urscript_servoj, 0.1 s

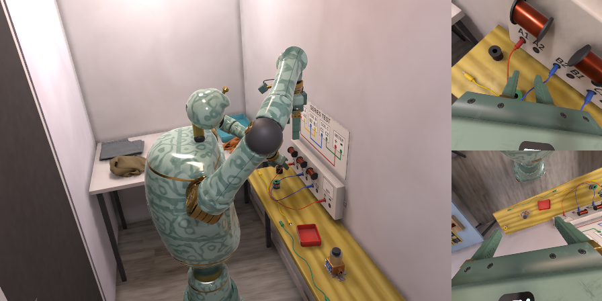R joints 150 23 -99 83 -92 140 -168, 333 -101 587, 0 0 -100, 0 100 0, 110. L joints 50 79 -73 121 52 -84 -63, 429 451 117, 50 38 -78, 58 -81 -2, 32. Torso joints 432. Base. Camera 80 -1139 1072, 3 89 -46, 99 -8 -8
servoj([2.6231, 0.3945, -1.7225, 1.4551, -1.6102, 2.4466, -2.9388]) # right
rq_move(0) # right
servoj([0.8745, 1.3701, -1.2813, 2.1087, 0.9123, -1.4711, -1.0960]) # left
rq_move(180) # left
set_torso([0.432])
set_base([0.000, 0.000, 0.0000])

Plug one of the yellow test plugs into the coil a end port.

servoj([0.8425, 1.3855, -1.2865, 2.1051, 0.9273, -1.5642, -0.9181]) # left
set_base([0.000, 0.000, -0.0002])
